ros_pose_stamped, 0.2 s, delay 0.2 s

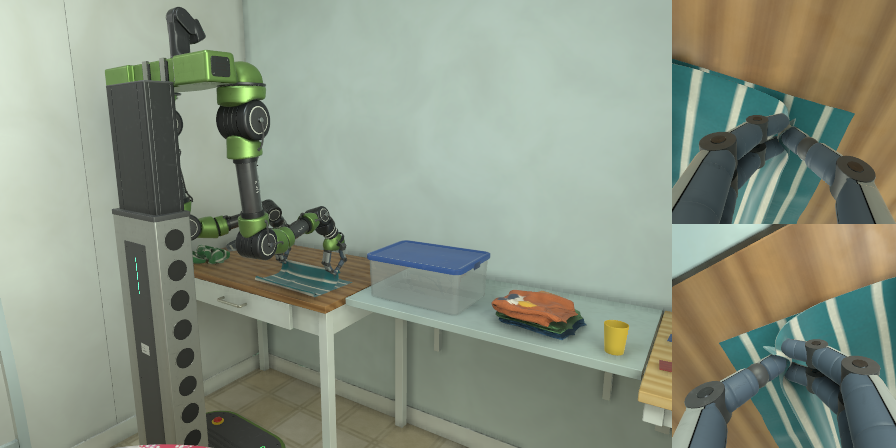R 520 -185 844, 2 0 -100, -96 28 -2, 0, tips 0 -6 141, 12 7 143, -12 6 144. L 522 105 844, 1 0 -100, 98 19 1, 0, tips 0 6 145, 12 -4 147, -12 -5 147. Base. Camera -864 -1376 1400, 75 64 -20, 65 -76 -2
right_pose: {position: {x: 0.5201, y: -0.1846, z: 0.8440}, orientation: {x: -0.599, y: 0.801, z: -0.006, w: 0.005}}
right_gripper: {position: 0.0000}
right_thumb: {thumb_x: 0.0000, thumb_y: -0.0059, thumb_z: 0.1415}
right_index: {index_x: 0.0115, index_y: 0.0066, index_z: 0.1433}
right_middle: {middle_x: -0.0115, middle_y: 0.0063, middle_z: 0.1439}
left_pose: {position: {x: 0.5218, y: 0.1052, z: 0.8438}, orientation: {x: 0.635, y: 0.773, z: 0.002, w: 0.006}}
left_gripper: {position: 0.0000}
left_thumb: {thumb_x: 0.0000, thumb_y: 0.0062, thumb_z: 0.1455}
left_index: {index_x: 0.0115, index_y: -0.0043, index_z: 0.1467}
left_middle: {middle_x: -0.0115, middle_y: -0.0051, middle_z: 0.1472}
base: {forward: 0.0000, left: 0.0000, turn_left: 0.000}

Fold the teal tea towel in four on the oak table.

right_pose: {position: {x: 0.5521, y: -0.1849, z: 0.8164}, orientation: {x: -0.598, y: 0.802, z: -0.003, w: -0.001}}
right_gripper: {position: 0.0003}
right_thumb: {thumb_x: 0.0000, thumb_y: 0.0104, thumb_z: 0.1318}
right_index: {index_x: 0.0115, index_y: -0.0061, index_z: 0.1373}
right_middle: {middle_x: -0.0115, middle_y: -0.0073, middle_z: 0.1374}
left_pose: {position: {x: 0.5543, y: 0.1050, z: 0.8147}, orientation: {x: 0.635, y: 0.772, z: -0.001, w: -0.001}}
left_thumb: {thumb_x: 0.0000, thumb_y: -0.0208, thumb_z: 0.1291}
left_index: {index_x: 0.0115, index_y: 0.0166, index_z: 0.1352}
left_middle: {middle_x: -0.0115, middle_y: 0.0171, middle_z: 0.1354}
base: {forward: 0.0000, left: 0.0001, turn_left: 0.000}
